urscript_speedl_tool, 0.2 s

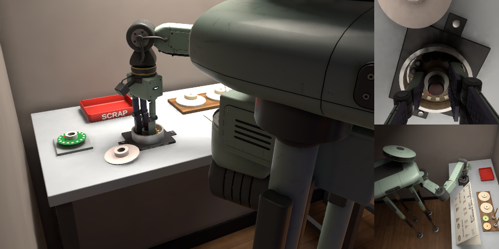R -107 407 839, 0 100 0, -72 0 69, 28. Base. Camera 446, 0 43 90, 100 -1 0

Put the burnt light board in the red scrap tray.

speedl(in_tool([0.000, -0.001, -0.073, 0.00, 0.00, 0.00]), a=5)
rq_move(255)
set_base([0.000, 0.000, 0.00])
